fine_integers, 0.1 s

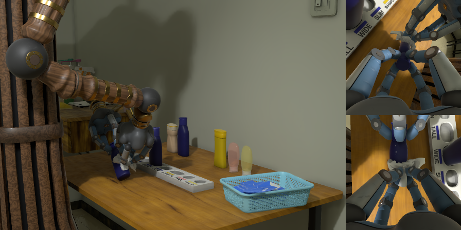R 227 -23 77, -5 60 -80, 74 -51 -43, 0, tips 0 -9 181, 13 3 182, 2 10 180, -12 -3 180. L 213 73 101, 5 -78 -63, 8 -62 78, 24, tips 0 21 178, 20 -2 180, -1 -23 178, -24 0 178. Camera -340 -1623 495, 42 90 -15, 91 -42 -1
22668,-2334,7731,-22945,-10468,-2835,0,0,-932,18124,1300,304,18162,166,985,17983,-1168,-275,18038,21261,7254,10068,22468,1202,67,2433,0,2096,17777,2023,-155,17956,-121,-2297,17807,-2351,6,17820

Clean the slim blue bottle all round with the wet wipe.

22007,1710,10173,-24332,-11137,-2326,0,0,1149,16836,-1748,5,16213,-34,-1663,16234,1582,26,16239,21370,7021,10092,22376,2057,-226,917,-100,-287,16322,-1685,626,15350,641,1130,15534,1408,-594,15338
